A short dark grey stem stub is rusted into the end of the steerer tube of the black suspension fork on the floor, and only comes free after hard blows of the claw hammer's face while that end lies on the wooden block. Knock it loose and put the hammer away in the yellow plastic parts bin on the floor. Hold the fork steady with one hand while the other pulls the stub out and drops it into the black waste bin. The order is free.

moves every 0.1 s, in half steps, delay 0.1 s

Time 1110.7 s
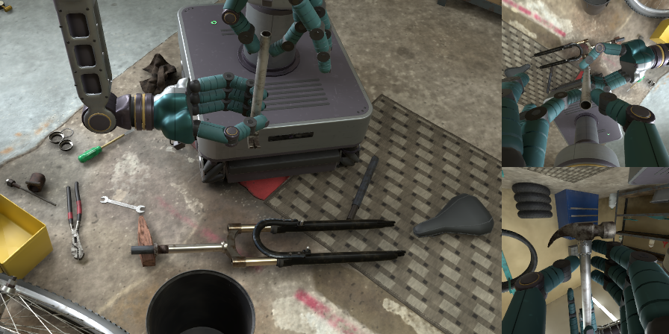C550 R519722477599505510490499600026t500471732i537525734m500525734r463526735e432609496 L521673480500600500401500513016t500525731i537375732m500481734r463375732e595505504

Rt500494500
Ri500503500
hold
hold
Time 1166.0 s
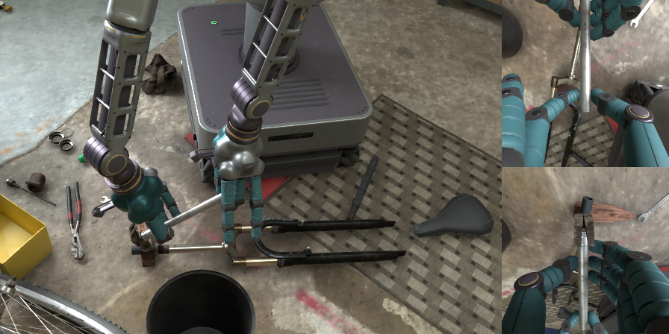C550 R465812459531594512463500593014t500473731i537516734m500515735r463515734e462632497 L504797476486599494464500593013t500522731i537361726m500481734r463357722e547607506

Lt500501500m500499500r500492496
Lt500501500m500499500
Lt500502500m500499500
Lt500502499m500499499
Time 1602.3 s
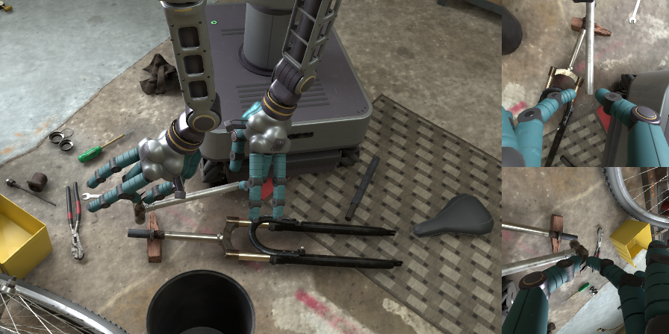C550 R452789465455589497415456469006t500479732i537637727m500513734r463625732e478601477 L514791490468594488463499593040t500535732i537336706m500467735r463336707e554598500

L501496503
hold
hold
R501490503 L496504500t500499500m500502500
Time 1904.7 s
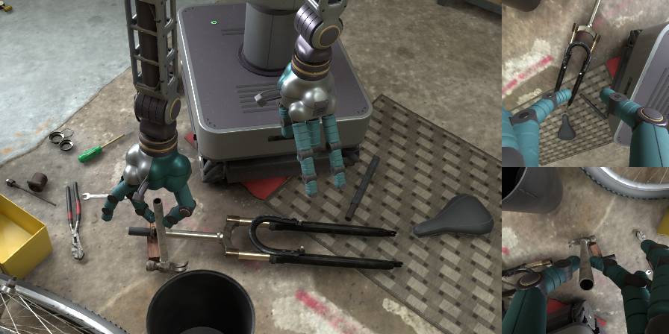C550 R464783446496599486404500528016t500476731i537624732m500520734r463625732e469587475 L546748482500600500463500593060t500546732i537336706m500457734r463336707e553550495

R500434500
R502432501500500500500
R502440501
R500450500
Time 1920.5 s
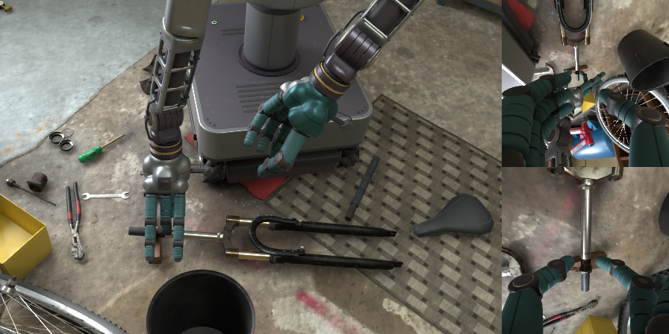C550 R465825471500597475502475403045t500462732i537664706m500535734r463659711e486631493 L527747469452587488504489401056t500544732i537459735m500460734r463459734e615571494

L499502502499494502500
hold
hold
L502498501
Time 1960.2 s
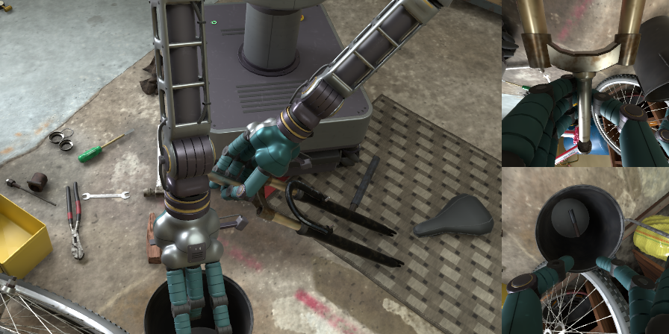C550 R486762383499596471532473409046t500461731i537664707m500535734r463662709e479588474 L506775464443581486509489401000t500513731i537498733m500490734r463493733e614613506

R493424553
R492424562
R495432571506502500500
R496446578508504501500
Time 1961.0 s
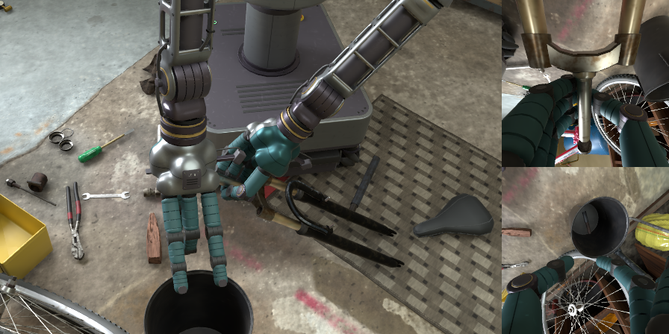C550 R483739408498596471528473408046t500461731i537664707m500535734r463661709e489551471 L506775464443581486509489401000t500513731i537498733m500490734r463493733e614614506

R500480600511510500500
R503480598511510500500
R505482599511508500500
R502480600511508500500
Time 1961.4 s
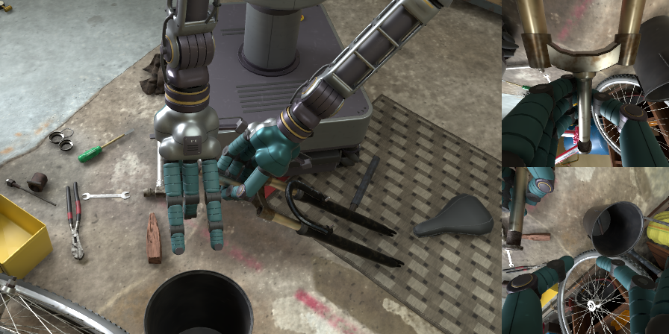C550 R483736428498597476522477405046t500461731i537664707m500535734r463661709e496543472 L506775464443581486509489401000t500513731i537498733m500490734r463493733e614614506

R502480600511508500500
R504484597511510500500
R505494593509508499500e529496503
R510512582508506501500e532518500
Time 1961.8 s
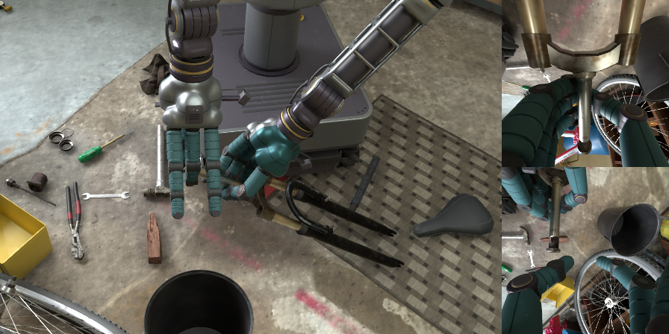C550 R483733447497598480515481403046t500461731i537664707m500535734r463661709e501537473 L506775464443581486509489401000t500513731i537498733m500490734r463493733e614614506

R518530568e529538497
R518544551504502502500e526554495
R517544537e528554496
R515536526e527544498
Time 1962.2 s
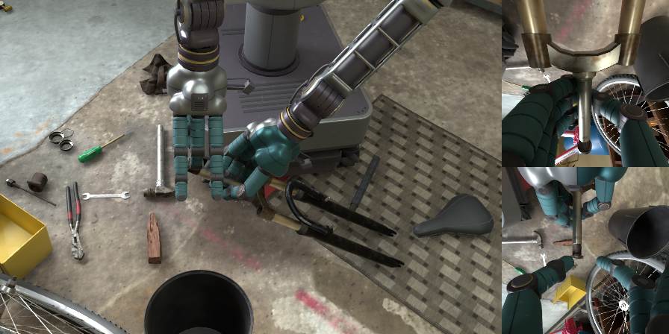C550 R485738461496599483513484402046t500461731i537664707m500535734r463661709e508543473 L506775464443581486509489401000t500513731i537498733m500490734r463493733e614614506

R513524516e520534499
R507512509e509518499
R502502505e496510498
Re496502498
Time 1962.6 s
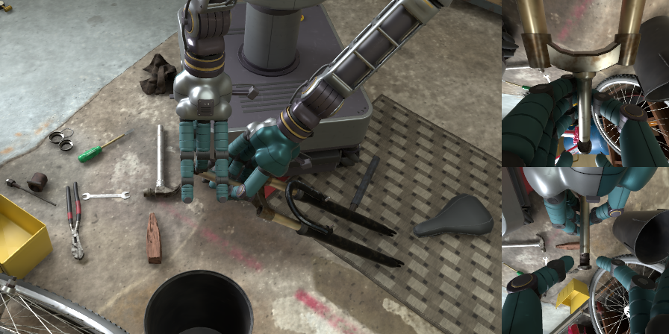C550 R488745465496599484513485402046t500461731i537664707m500535734r463661709e512550473 L506775464443581486510489401000t500513731i537498733m500490734r463493733e614614506

hold
hold
hold
Li500507497
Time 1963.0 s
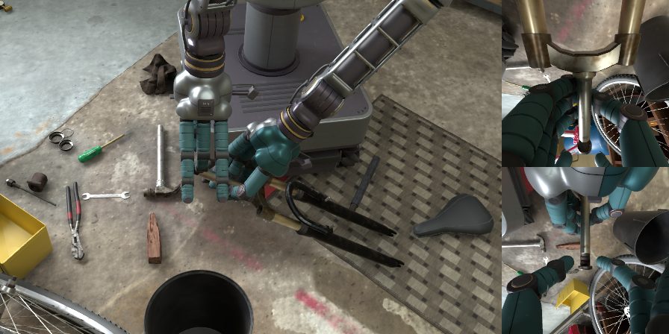C550 R488745465496599484513485402046t500461731i537664707m500535734r463661709e512550473 L506775464443581486510489401000t500513731i537498733m500490734r463493733e614614506

hold
R499498502
Lr500508496
hold
hold
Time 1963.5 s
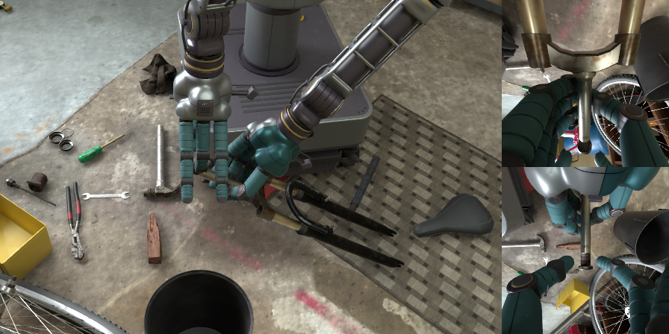C550 R488745465496599484513485402046t500461731i537664707m500535734r463661709e512550473 L506775464443581486509489401000t500513731i537498733m500490734r463494733e614614506

R503512499t500501500m500498500r500503497
R504528495
R506540496t500505499i500497502m500490498r500499500
R507538494t500503500i500500499m500499500r500503497
R506532496t500504499i500499501m500493498r500503498
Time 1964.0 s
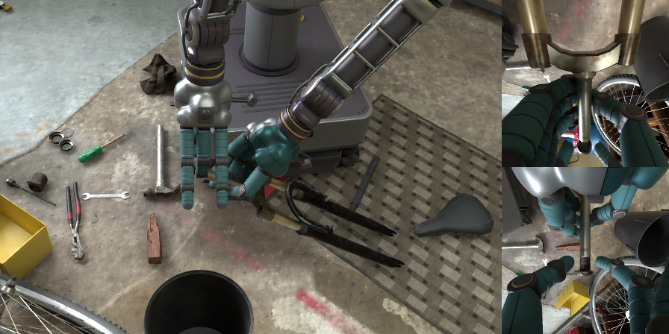C550 R488751464496599484513485402042t500462731i537663708m500533734r463660711e512555473 L506775464443581486509489401000t500513731i537498733m500490734r463494733e613613506

R503524497t500500501i500503498m500503501r500507493
R503512499t500501500i500501500m500498500r500505495
R502504501t500500501m500504501r500504497 Li500508496
Rm500503501
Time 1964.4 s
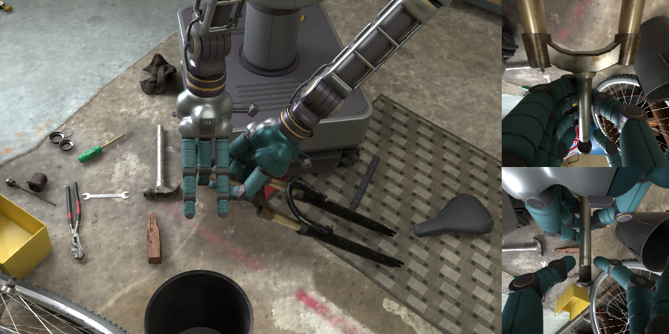C550 R489757463496599484513485402037t500465731i537664707m500530734r463662708e512561472 L506775464443581486509489401000t500513731i537498733m500490734r463494733e613613506

Ri500501499
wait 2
Rt500505500m500495500
hold
Rm500495500
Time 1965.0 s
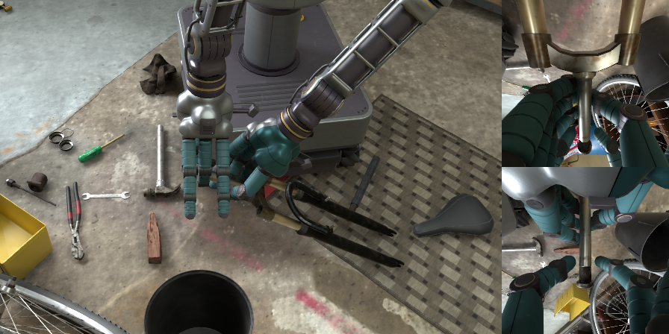C550 R489757463496599484513485402038t500465732i537664707m500532735r463664707e512562473 L506775464443581486509489401000t500513731i537498733m500490734r463494733e614613506

Rt500505500m500495500
Rt500504500m500495500
Rt500504500m500495500
Rt500504500m500495500
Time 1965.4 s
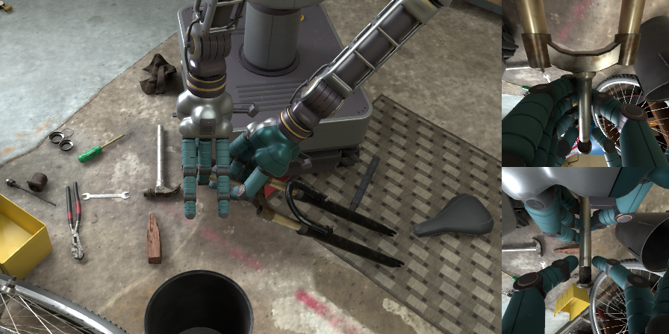C550 R489757463496599484513485402026t500471732i537664707m500525735r463664707e512562473 L506775464443581486509489401000t500513731i537498733m500490734r463494733e614613506

Rt500501500m500499500
Rt500506498i500497503m500490496r500497502
Rt500513495i500492507m500479491r500493506
Rt500518492i500490508m500471487r500490508
Ri500489509r500490508
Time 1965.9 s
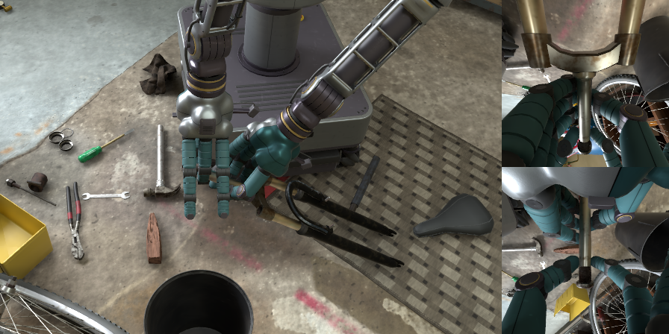C550 R489757463496599484513485402020t500474731i537660711m500522734r463660710e512562473 L506775464443581486509489401000t500513731i537498733m500490734r463494733e614613506

Rt500518493i500490508m500472488r500490508
Ri500490507r500490507 Lr500507497
Ri500489507r500489507
Rr500489507
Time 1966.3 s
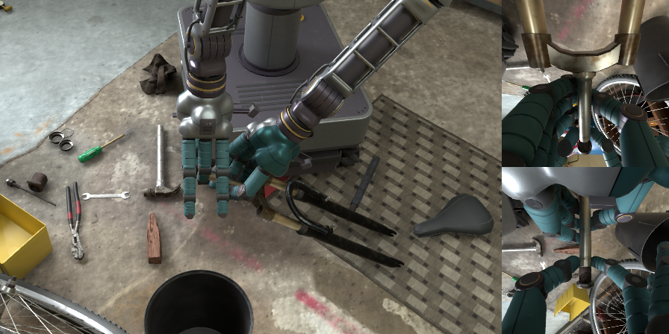C550 R489757463496599484513485402019t500475731i537646721m500522734r463647720e512562473 L506775464443581486509489401000t500513731i537498733m500490734r463494733e614613506

Ri500490506r500489507
Rt500513496i500493504m500479492r500493504
Rt500504499i500499500m500493498r500502499
Rt500499500i500506497m500501500r500507495
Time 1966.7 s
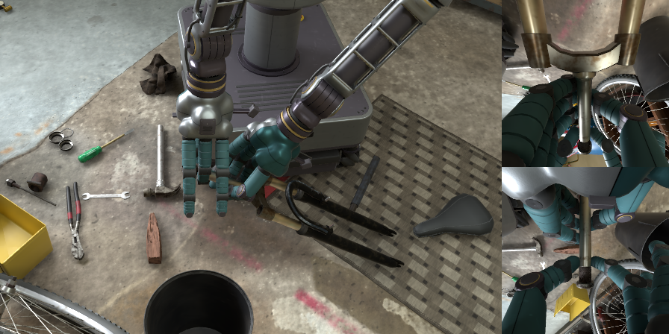C550 R489757463496599484513485402019t500475731i537636727m500522734r463636727e512562473 L506775464443581486509489401000t500513731i537498733m500490734r463494733e614613506

Rm500501500
Rt500498499m500501499
Rt500498499m500502499
Rt500497500m500503500
Rt500497500m500503500
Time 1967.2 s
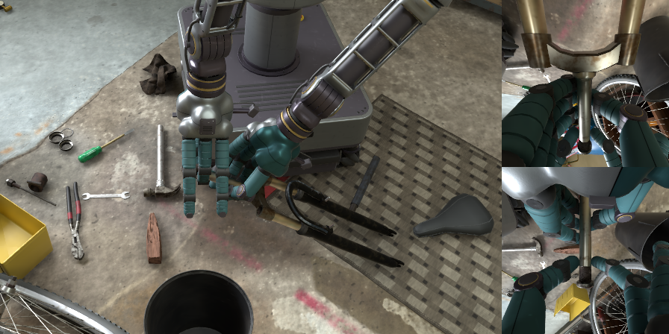C550 R489757463496599484513485402025t500472731i537643724m500525734r463643722e512562473 L506775464443581486509489401000t500513731i537498733m500490734r463494733e614613506

Ri500504496m500503500r500505497
R499498502i500510492m500502500r500512492
R497500501t500501501i500521483m500498501r500520485
Rt500503501m500496501
hold
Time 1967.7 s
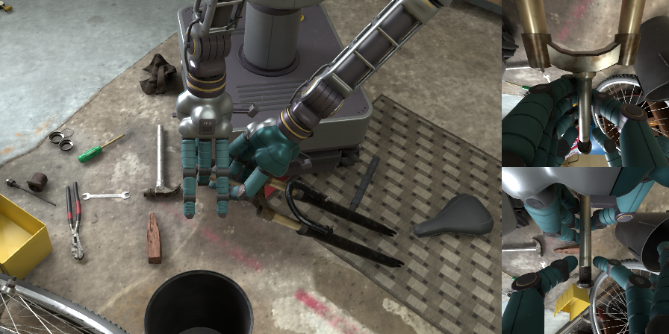C550 R489757463496599484513485402030t500469731i537652716m500528734r463654715e512562472 L506775464443581486509489401000t500513731i537498733m500490734r463494733e614614506

Rt500504501m500494500
Rt500505500m500494500
Rt500505500m500494500
Rt500503499m500494498
Rt500510496i500493506m500484493r500494506
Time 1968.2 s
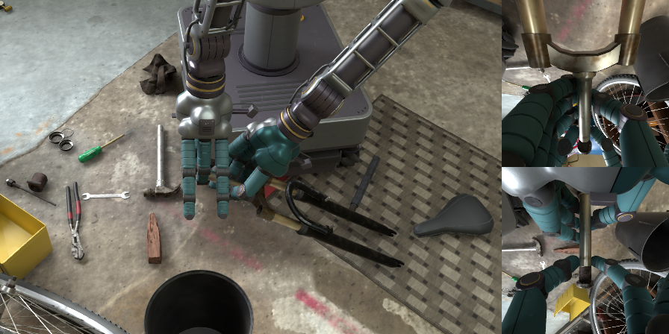C550 R489757463496599484513485402020t500474732i537664707m500523736r463664707e512562472 L506775464443581486509489401000t500513731i537498733m500490734r463494733e614614506

R502496501t500516493i500490508m500473488r500490508
Rt500519492i500490508m500471486r500490508
Rt500519492i500490508m500470486r500490508
Ri500490507r500490507
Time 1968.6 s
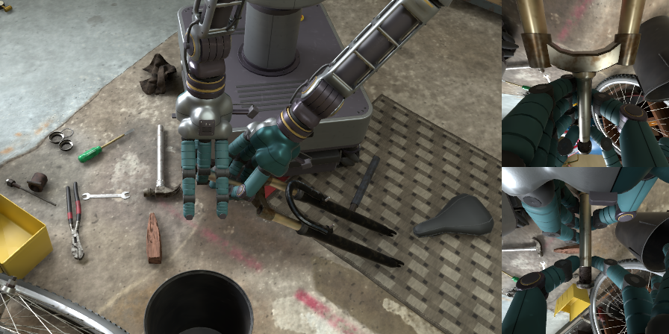C550 R489758463496599484513485402017t500476731i537654714m500521734r463654715e512562472 L506775464443581486509489401000t500513731i537498733m500490734r463494733e614613506

Rt500518493i500489507m500471487r500489507
R502494501500500500500i500489507r500489507
Ri500489507r500489507
Ri500489506r500489506
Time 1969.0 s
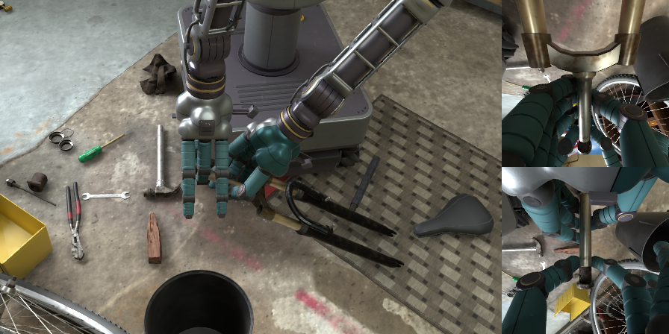C550 R489758463496599484512485402017t500476731i537642723m500521734r463642723e512562472 L506775464443581486509489401000t500513731i537498733m500490734r463494733e614613506

Ri500489506r500489506 L502492501
Ri500489506r500491504 L499494502
Ri500491504r500492504 L497496501t500492496i500504498m500505498r500504498
L497498501t500501500i500500501m500501500r500500501
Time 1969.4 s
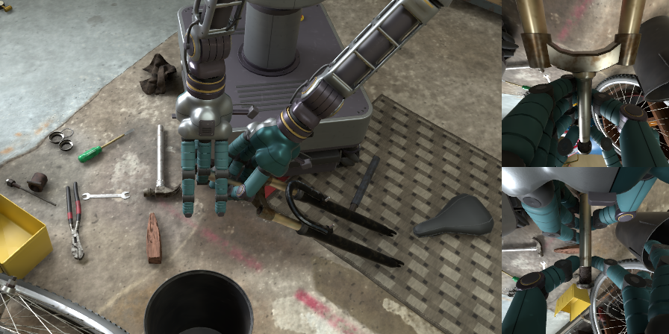C550 R489758463496599484512485402017t500476731i537628730m500521734r463629730e512562472 L506775464443581486510489401000t500513730i537498733m500490734r463494733e614614506

L498498499i500498500m500499500r500499500
Lt500502500i500498500m500499500r500498500
Lt500502500i500497500m500498500r500497500
Lt500503500i500497500m500497500r500497500
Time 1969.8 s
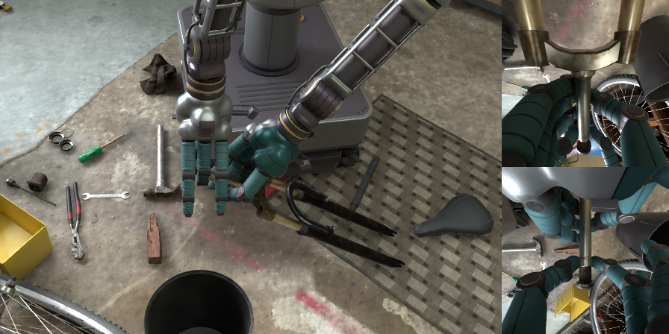C550 R489758463496599484512485402017t500476731i537624732m500521734r463625732e512563472 L505775464443581486509489401000t500515731i537496733m500488735r463492733e613614506

Lt500509500i500485501m500492500r500489500
Lt500515501i500484500m500487500r500483501
Lt500519501i500484500m500483500r500482501
Lt500520501i500482500m500482500r500481501
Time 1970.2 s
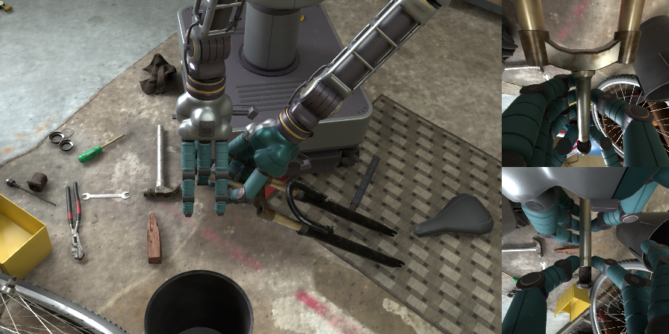C550 R489758463496599484512485402017t500476731i537624732m500521734r463625732e512563472 L506775464443581486509489401018t500525731i537483734m500479735r463479734e613614506

Lt500516500i500480501m500484500r500484500
Lt500509500i500483501
Li500490501r500494500
hold
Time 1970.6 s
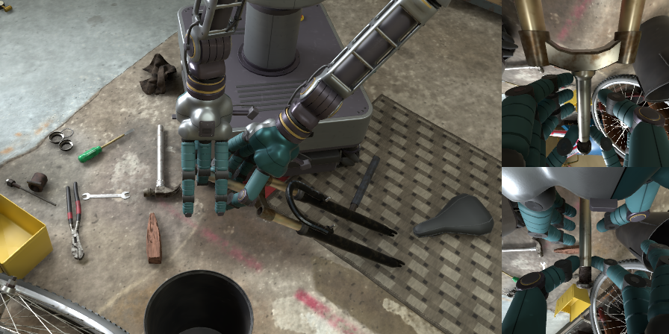C550 R489758463496599484512485402017t500476731i537624732m500521734r463625732e512563472 L506775464443581486509489401053t500542732i537462734m500461735r463462734e613614506

hold
L515474506t500501500i500498500m500499500r500498500
R499494502 L530452510t500507500i500493500m500493500r500493500
R491510501498500499500 L547428511t500508500i500492500m500492500r500492500
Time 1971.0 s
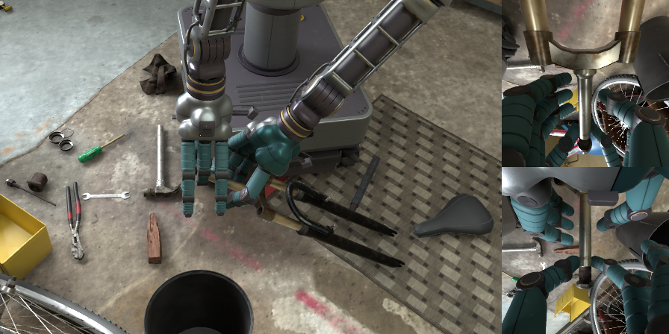C550 R489758463496599484512485402017t500476731i537624732m500521734r463625732e512563472 L507773464444581486510489401055t500543732i537460735m500460735r463460734e614612505

R478532500 L554418516
R468552500496500498500e477560499 L561408514
R466560499e471570501 L564406518
R468562500494500498500 L566408518
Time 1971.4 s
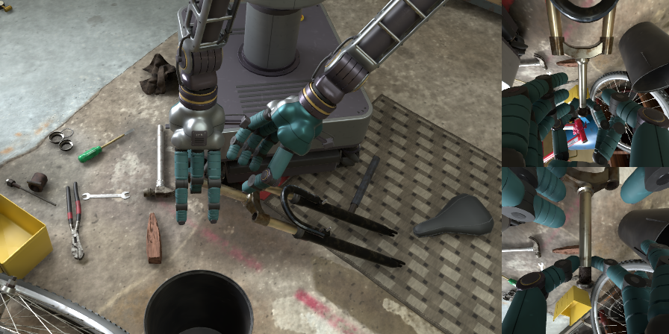C550 R484768462496599484512484402017t500476731i537624732m500521734r463625732e508570472 L519757467444581484511488401069t500550732i537453735m500452735r463453735e621593500

R468562498 L566410518
R470562500494502500500 L566414518
R471564497494502500500 L563416519
R475564498493500497500 L556424516
